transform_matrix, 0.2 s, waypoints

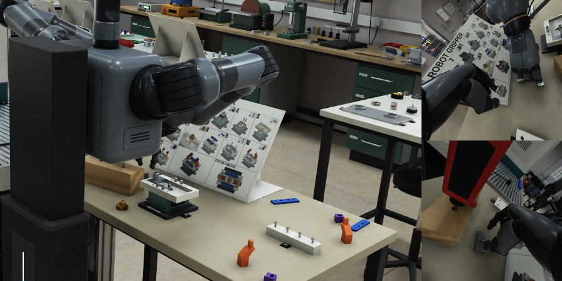R 376 195 64, 0 0 -100, -5 100 0, 15, tips 17 24 123, 25 68 125, 6 44 75, -13 40 67. L 451 301 156, 0 0 -100, -64 77 0, 19, tips 17 -29 123, 25 -64 125, 6 -64 125, -13 -41 67. Base. Camera -892 -1221 734, 71 64 -29, 69 -72 8
right matrix: -0.999 -0.049 0.004 0.376 -0.049 0.999 0.002 0.195 -0.004 0.002 -1.000 0.064; gripper: 0.015; thumb: 0.017 0.024 0.123; index: 0.025 0.068 0.125; middle: 0.006 0.044 0.075; ring: -0.013 0.040 0.067
left matrix: -0.770 -0.639 0.002 0.451 -0.639 0.770 0.002 0.301 -0.003 0.000 -1.000 0.156; gripper: 0.019; thumb: 0.017 -0.029 0.123; index: 0.025 -0.064 0.125; middle: 0.006 -0.064 0.125; ring: -0.013 -0.041 0.067
base: 0.000 0.000 0.000

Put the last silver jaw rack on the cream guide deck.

right matrix: -0.999 -0.051 0.003 0.376 -0.051 0.999 0.004 0.194 -0.003 0.004 -1.000 0.049; ring: -0.013 0.040 0.066
left matrix: -0.770 -0.638 0.003 0.451 -0.638 0.770 0.002 0.301 -0.003 0.000 -1.000 0.156; index: 0.025 -0.065 0.125
